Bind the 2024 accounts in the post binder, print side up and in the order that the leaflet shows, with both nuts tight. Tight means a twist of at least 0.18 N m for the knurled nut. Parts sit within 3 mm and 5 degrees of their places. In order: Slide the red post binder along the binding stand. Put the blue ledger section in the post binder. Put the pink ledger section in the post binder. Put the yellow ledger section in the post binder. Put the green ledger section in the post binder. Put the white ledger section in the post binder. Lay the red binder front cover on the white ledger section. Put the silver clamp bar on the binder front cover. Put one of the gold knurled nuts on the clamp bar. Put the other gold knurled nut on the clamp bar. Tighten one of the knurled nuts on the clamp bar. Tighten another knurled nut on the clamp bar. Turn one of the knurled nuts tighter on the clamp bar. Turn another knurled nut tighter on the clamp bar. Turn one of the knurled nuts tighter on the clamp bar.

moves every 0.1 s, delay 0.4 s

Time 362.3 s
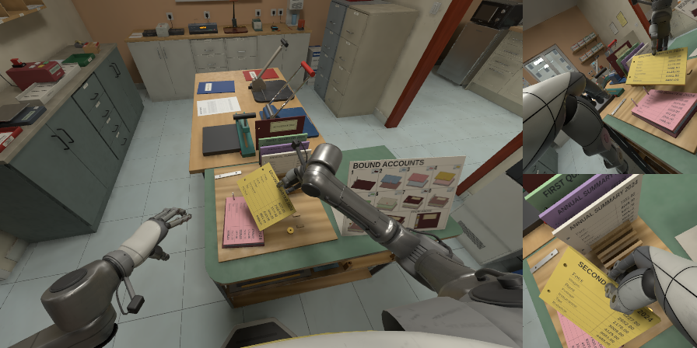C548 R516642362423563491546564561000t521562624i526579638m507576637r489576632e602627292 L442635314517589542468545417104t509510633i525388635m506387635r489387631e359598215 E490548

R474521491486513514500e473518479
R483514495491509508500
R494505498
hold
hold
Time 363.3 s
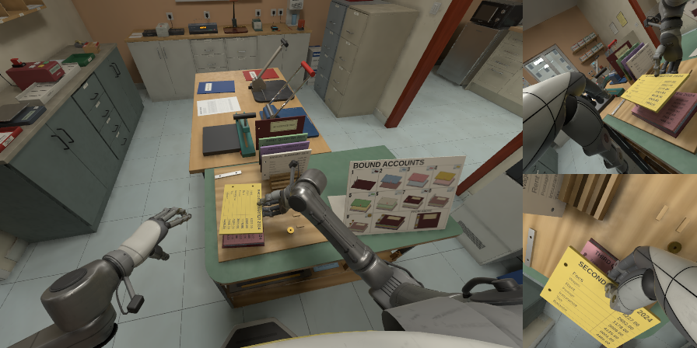C548 R499654353405532503532593518000t521562624i526579638m507576637r489576632e586640277 L442635314517589542468545417104t509510633i525388635m506387635r489387631e359598215 E490548

R501513501
R502508499
R501506499
R501506499
R501506499
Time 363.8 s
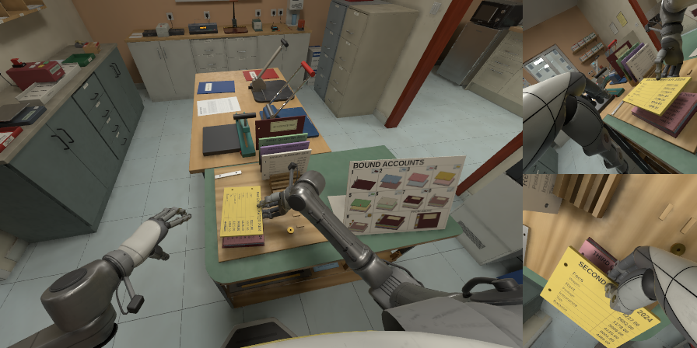C548 R498657354405532500531594517000t521562624i526579638m507576637r489576632e586640277 L442635314517589542468545417104t509510633i525388635m506387635r489387631e359598215 E490548

R501505499
hold
hold
hold
R500503499499500497500
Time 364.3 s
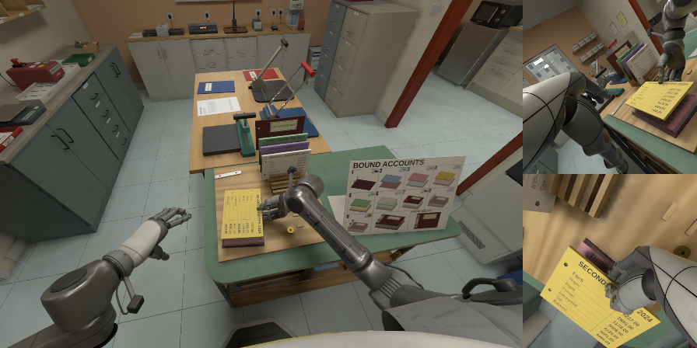C548 R499663354405531499531594517000t521562624i526579638m507576637r489576632e586641276 L442635314517589542468545417104t509510633i525388635m506387635r489387631e359598215 E490548

R499508499499500494500
R499509499500500495500
R500507499500500497500
R501504499
Rr500498499
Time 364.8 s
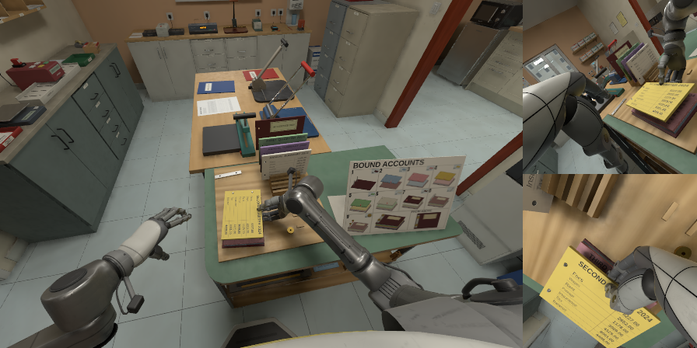C548 R498664354406533499533593516000t521562624i526579638m507576637r489576632e585641276 L442635314517589542468545417104t509510633i525388635m506387635r489387631e359598215 E490548

R501501499500500500500r500499499
Rr500499499
Rt499496502i499505499m500505500r500505500
Rt497487507i497506499m500509500r500508500
Rt496483509i496506499r500507500
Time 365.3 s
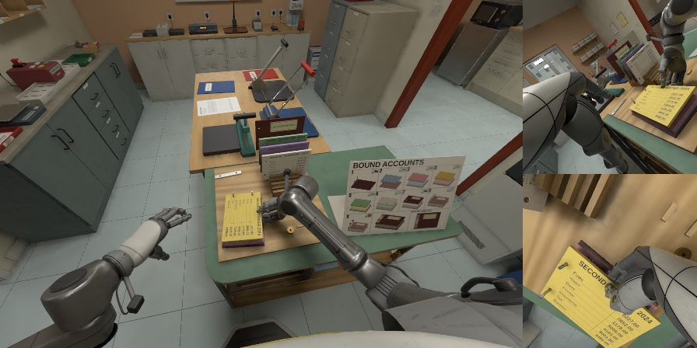C548 R498667354408539499538591516000t521562624i526579638m507575637r489575632e584641278 L442635314517589542468545417104t509510633i525388635m506387635r489387631e359598216 E490548

Rt497484507i498506499m501510500r500502500
Rt500500499i501499499m501511501r500500501
Rt502509496i502496499m501513502r500498502
Rt502511495i502495499m501514502r500497502
Rm500514502r499496501
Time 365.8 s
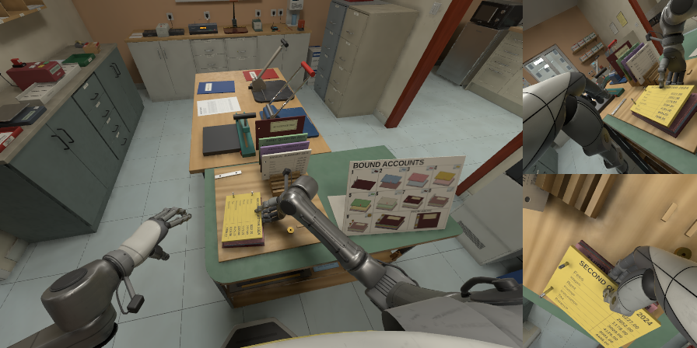C548 R498667354408539499538591516013t519551630i523584637m507576636r489580631e584640278 L442635314517589542468545417104t509510633i525388635m506387635r489387631e359598216 E490548

Rr500499499
Ri500498499m500514502r500501499
R502503499i500496500m499514502r500502499
Ri500495500
Ri500495500
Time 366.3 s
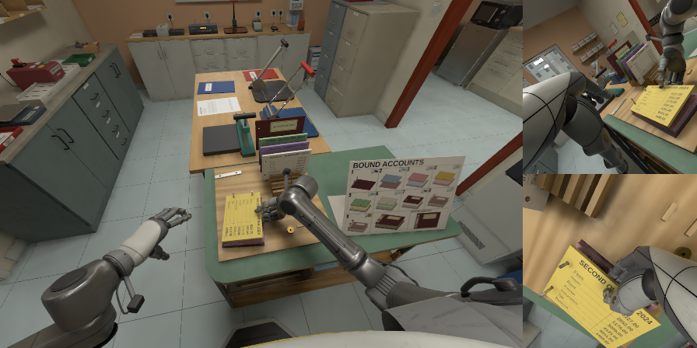C548 R498667354408539499538591516007t520556627i525582635m507577636r488577633e584640278 L442635314517589542468545417104t509510633i525388635m506387635r489387631e359598216 E490548

Ri500495500
Rm500514502
R503503499500500498500i499497499
R508503499501500490500i499498499m501514502
R515501499501500484500i500500498
R520495500501500486500i500500499m501514502
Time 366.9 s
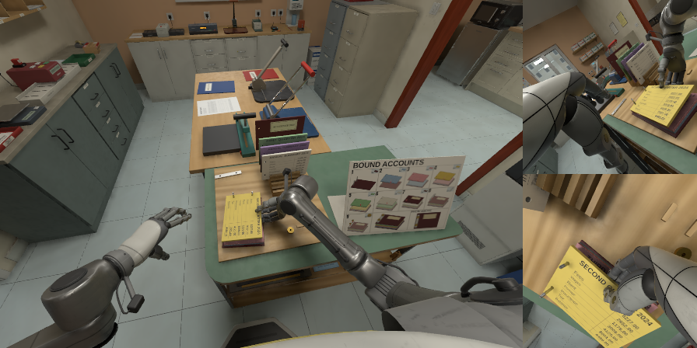C548 R498667354408539499538591516006t520556627i525579636m507577636r488578632e584640278 L442635314517589542468545417104t509510633i525388635m506387635r489387631e359598216 E490548

R522484501502499490500i501500499m500507501
R520469503505494492500t500498501i501501500m500495499e516487519
R518459508508489491500t499495504i500501501m499491498r500501500e518481527
R516458515511485489500t498493505m499492498e516477534
R513462522514483488500t499494504m499496498e514474537
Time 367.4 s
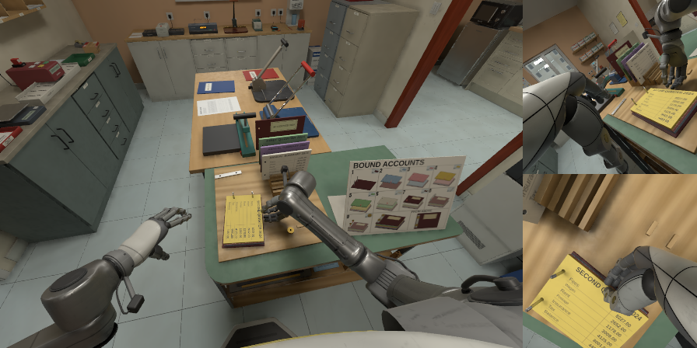C548 R504667354417556500555582518012t520556627i524579634m508590638r488579632e585639281 L442635314517589542468545417104t509510633i525388635m506387635r489387631e359598215 E490548

R512465527515482487500t499496502
R511466530515481487500r500500499
R510468533515481487500t500498501
R510470534515482487500
R509472535515482487500
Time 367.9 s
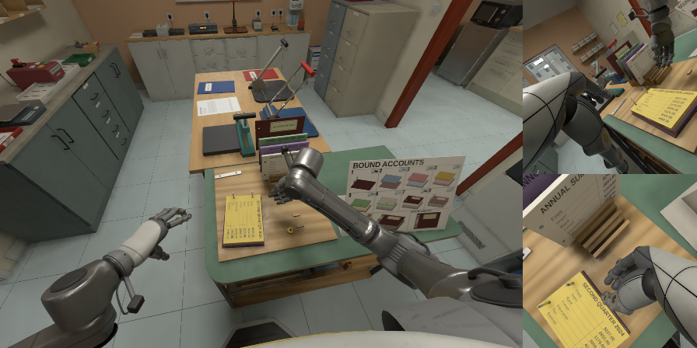C548 R513648362430571494562564545015t518549632i525580635m507581636r488579632e593629295 L442635314517589542468545417104t509510633i525388635m506387635r489387631e359598215 E490548

R509473536515482487500
R508476537515483487500
R507477537515483488500e507471520
R507480536515482488500e507472517
R507482535516482487500e507476513
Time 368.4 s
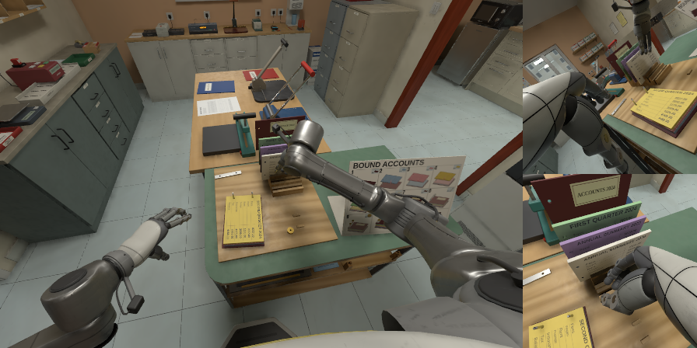C548 R519633380452588495552532579018t518547633i525580635m506581635r488579631e598613312 L442635314516589542468545417104t509510633i525388635m506387635r489387631e359598215 E490548

R506484534516482487500
R505487531516482488500
R505491529516482488500
R504497524516482488500
R503503518516482488500
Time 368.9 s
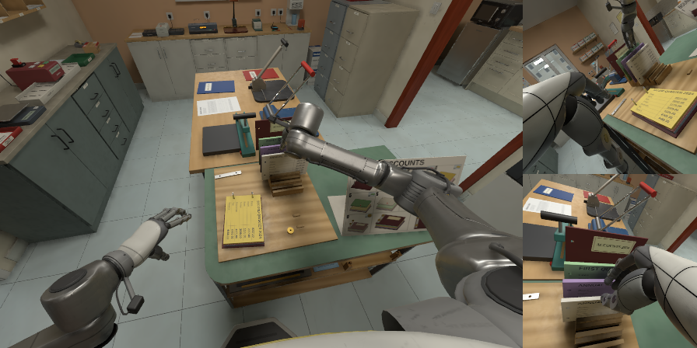C548 R523623400475596508527499596018t518547633i525580635m506581635r488579631e601598322 L442635314516589542468545417104t509510633i525388635m506387635r489387631e359598215 E490548

R502510511514484489500
R502518505509490493500
R501521500
R500519498e498509496
R500515498
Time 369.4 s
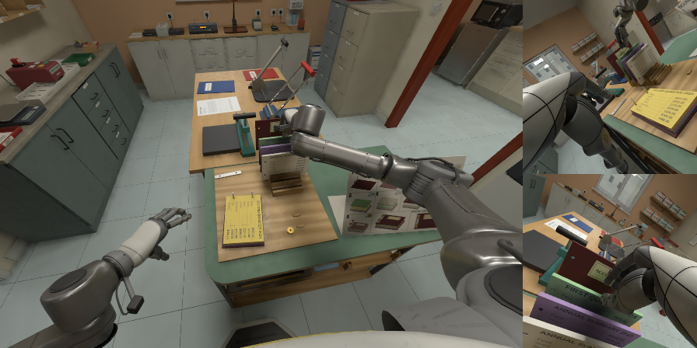C548 R526621415492595530490470595018t518547633i525580635m506581635r488579631e604592324 L442635314517589542468545417104t509510633i525388635m506387635r489387631e359598215 E490548

R500512499
R500510498
R500505498
R501502499t500499500
hold
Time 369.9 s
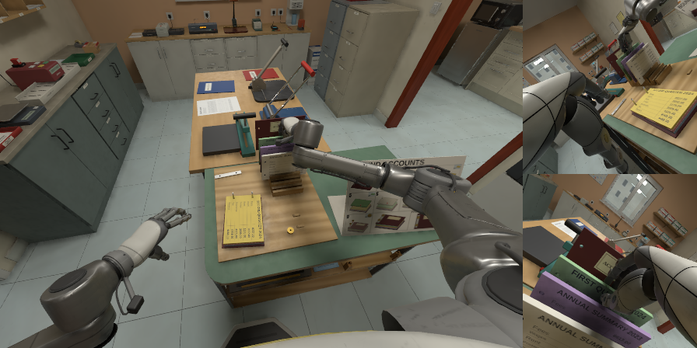C548 R526630416494594534483465592018t518547633i525580635m506581635r488579631e605595322 L442635314517589542468545417104t509510633i525388635m506387635r489387631e358598215 E490548

Rt499497499
Rt500500499i501493500m500492500r500495500
Rt504519489i501494501
Rt506526485i501494501m500492500
Rt506526484i500493500m500496500r500498500
Rt506524482i499491499m500491498r501494500
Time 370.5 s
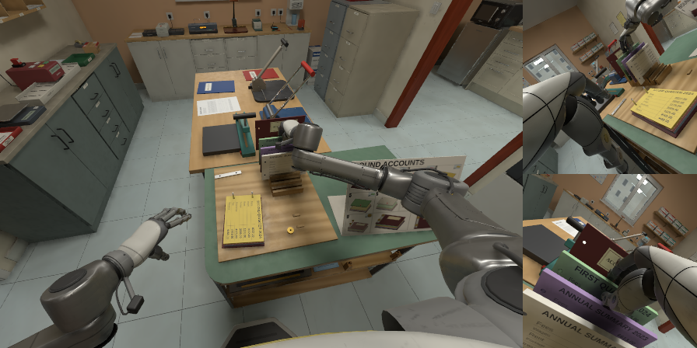C548 R526632416494594534484465592015t519549632i525580635m506581635r488579631e604597321 L442635314517589542468545417104t509510633i525388635m506387635r489387631e359598215 E490548

Rt506524481i499490499m500489497r501490499
R500498499500500500500t506525479
Rt506524480
Rt505522482
R500498498t505522483
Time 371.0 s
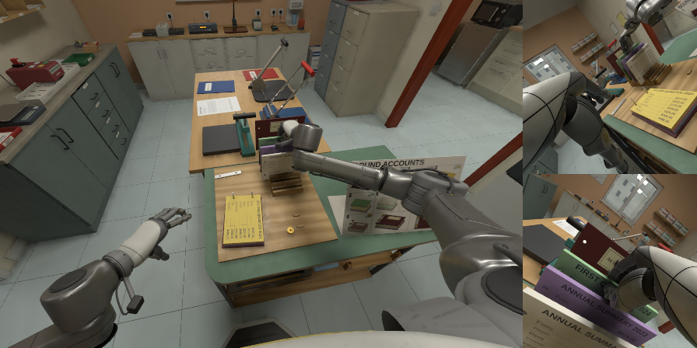C548 R526632416494594534483465592000t521561626i526577637m507577637r489579632e604597321 L442635314516589542468545417104t509510633i525388635m506387635r489387631e358598215 E490548

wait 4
R500492499
R500484499
R497472498
R493461496e499481512
R487450496e495476516
R483445495e490474519
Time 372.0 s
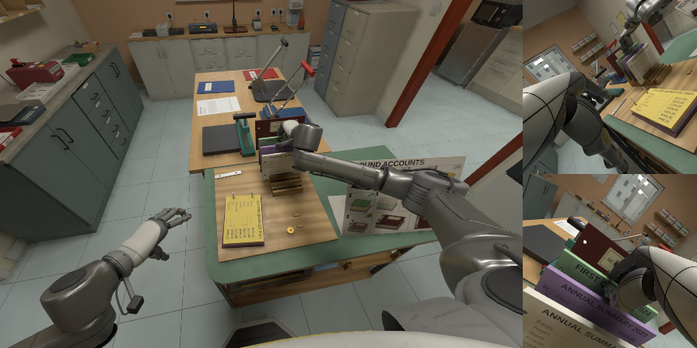C548 R526632416494594534483465592000t521562625i526577638m507577637r489578633e605597321 L442635314516589542468545417104t509510633i525388635m506387635r489387631e358598215 E490548

R484442496e489472519
R490441497499501501500e492470517
R499439496497503503500e497467514
R506441491494506505500
R506458479489509510500r500495499
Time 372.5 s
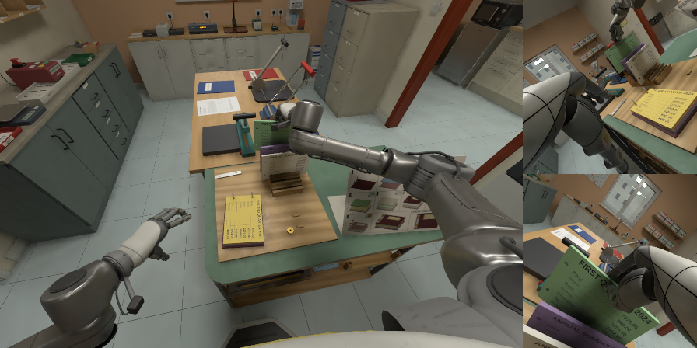C548 R521611415493594534483465592000t521562625i526579638m507576637r489574632e603587327 L442635314516589542468545417104t509510633i525388635m506387635r489387631e358598215 E490548

R503482467485513513500
R500505462483515515500
R497521461483515515500e500519494
R495533461482515515500
R494538461482515515500
